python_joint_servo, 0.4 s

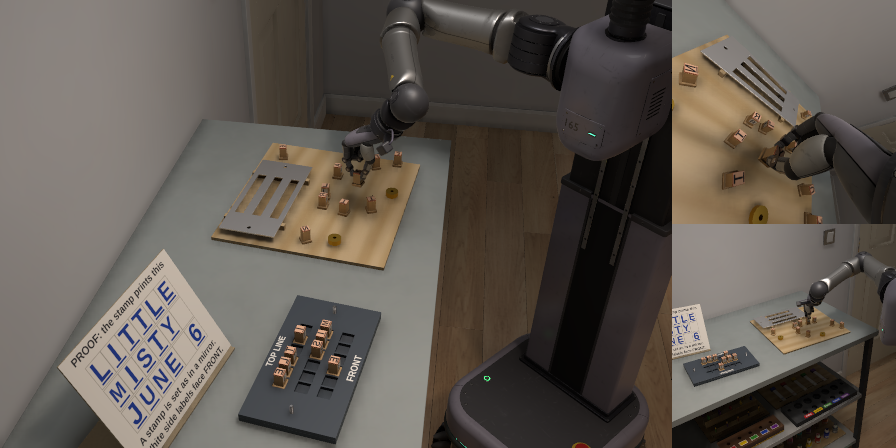R joints 97 79 71 131 -127 -102 124, 390 -308 82, 0 0 -100, 31 -95 0, 3, tips 13 28 104, 14 50 105, 6 37 56, -8 34 50. Torso joints 796. Base. Camera 1253 651 935, -51 -61 -61, -77 64 0
arm.servo_j([1.699, 1.381, 1.247, 2.287, -2.216, -1.776, 2.156])
arm.gripper.move(0.003)
arm.move_thumb(0.013, 0.028, 0.104)
arm.move_index(0.014, 0.050, 0.105)
arm.move_middle(0.006, 0.037, 0.056)
arm.move_ring(-0.008, 0.034, 0.050)
torso.move(0.796)
base.move(0.000, 0.000, 0.000)

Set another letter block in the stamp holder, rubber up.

arm.servo_j([1.668, 0.995, 1.301, 1.992, -2.166, -1.689, 2.073])
arm.gripper.move(0.000)
arm.move_thumb(0.014, 0.042, 0.100)
arm.move_index(0.016, 0.037, 0.100)
arm.move_middle(0.006, 0.038, 0.053)
arm.move_ring(-0.008, 0.035, 0.047)
